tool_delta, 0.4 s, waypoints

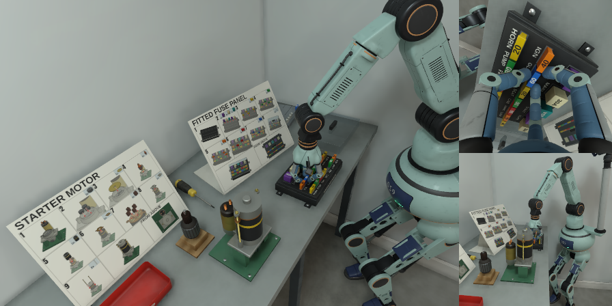R 202 716 763, 3 100 5, -78 -1 62, 21, tips 0 -16 145, 17 10 147, -18 10 147. Base. Camera 774, -6 60 79, 100 10 0

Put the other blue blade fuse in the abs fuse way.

R499500491500500500505t500495503i502501500m500501500 B500500500
